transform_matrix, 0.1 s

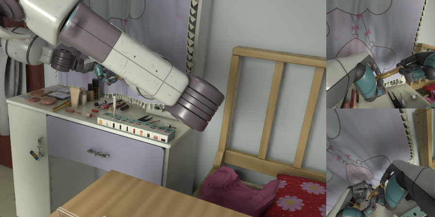R 683 -46 212, 33 78 -54, 90 -44 -7, 3, tips 24 40 133, 27 72 135, 9 56 79. L 705 4 170, 27 -73 -63, -93 -3 -36, 3, tips 25 -41 133, 27 -73 135, 9 -56 79. Base. Camera -439 -879 551, 82 46 -33, 51 -86 8
right matrix: 0.291 0.897 0.334 0.683 0.456 -0.436 0.775 -0.046 0.841 -0.073 -0.536 0.212; gripper: 0.003; thumb: 0.024 0.040 0.133; index: 0.027 0.072 0.135; middle: 0.009 0.056 0.079
left matrix: -0.244 -0.931 0.271 0.705 -0.687 -0.031 -0.726 0.004 0.685 -0.363 -0.632 0.170; gripper: 0.003; thumb: 0.025 -0.041 0.133; index: 0.027 -0.073 0.135; middle: 0.009 -0.056 0.079
base: 0.000 0.000 0.000

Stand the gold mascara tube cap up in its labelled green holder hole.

right matrix: 0.562 0.763 0.319 0.681 0.334 -0.563 0.756 -0.045 0.757 -0.318 -0.571 0.211; gripper: 0.000; thumb: 0.025 0.048 0.130; index: 0.028 0.065 0.132
left matrix: -0.243 -0.931 0.271 0.705 -0.687 -0.031 -0.726 0.004 0.684 -0.363 -0.632 0.170; gripper: 0.000; thumb: 0.025 -0.048 0.130; index: 0.028 -0.066 0.132
